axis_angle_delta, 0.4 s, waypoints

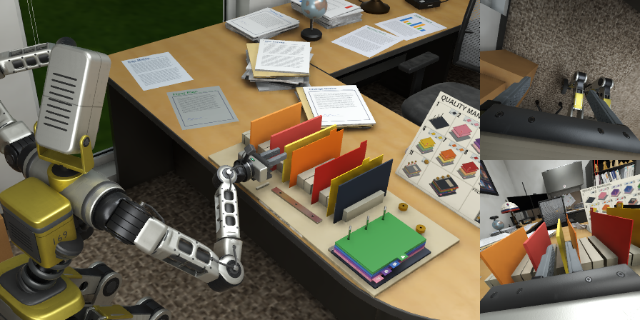R 609 -267 867, 98 -22 0, -22 -98 0, 22. L 309 331 919, 0 0 -100, 0 -100 0, 110. Base. Camera -665 -1153 1972, 62 51 -59, 65 -76 2

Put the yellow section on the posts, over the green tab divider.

right position: 3.0 -0.8 0.0; rotation: 0.97 0.13 0.18 0.7
left position: 0.0 0.0 0.0
base: 0.0 0.0 0.0
